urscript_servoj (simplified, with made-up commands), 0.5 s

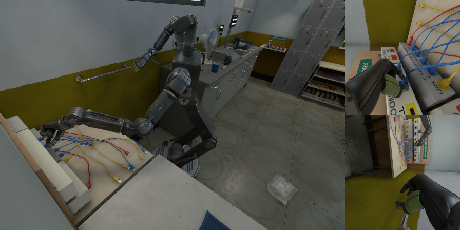R joints -25 134 3 131 -57 -10 109, 446 -218 247, 67 -7 -73, 9 100 -1, 13, tips 15 27 125, 15 67 125, 6 44 74, -10 40 66, -22 39 59. L joints 35 42 3 70 39 -57 -64, 609 572 165, 35 58 -73, -85 52 1, 2, tips 16 -35 124, 16 -58 125, 7 -46 63, -10 -44 55, -22 -42 51. Torso joints 427. Base. Camera 11 1014 763, 5 -80 -59, -99 -13 9
right: servoj([-0.4422, 2.3424, 0.0514, 2.2936, -0.9873, -0.1666, 1.9006])
right: rq_move(220)
right: set_thumb([0.015, 0.027, 0.125])
right: set_index([0.015, 0.067, 0.125])
right: set_middle([0.006, 0.044, 0.074])
right: set_ring([-0.010, 0.040, 0.066])
right: set_little([-0.022, 0.039, 0.059])
left: servoj([0.6072, 0.7323, 0.0545, 1.2166, 0.6876, -0.9935, -1.1178])
left: rq_move(249)
left: set_thumb([0.016, -0.035, 0.124])
left: set_index([0.016, -0.058, 0.125])
left: set_middle([0.007, -0.046, 0.063])
left: set_ring([-0.010, -0.044, 0.055])
left: set_little([-0.022, -0.042, 0.051])
set_torso([0.427])
set_base([0.000, 0.000, 0.0000])

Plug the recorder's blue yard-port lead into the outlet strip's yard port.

right: servoj([-0.4454, 2.3468, 0.0542, 2.2922, -0.9850, -0.1684, 1.9016])
right: rq_move(221)
right: set_thumb([0.015, 0.028, 0.124])
right: set_middle([0.006, 0.043, 0.074])
right: set_little([-0.021, 0.039, 0.060])
left: servoj([0.6986, 0.7607, 0.0020, 1.0995, 0.7693, -1.0440, -1.2729])
left: rq_move(255)
left: set_thumb([0.019, -0.068, 0.108])
left: set_index([0.022, -0.026, 0.108])
left: set_little([-0.022, -0.042, 0.050])
set_base([0.000, 0.000, -0.0003])
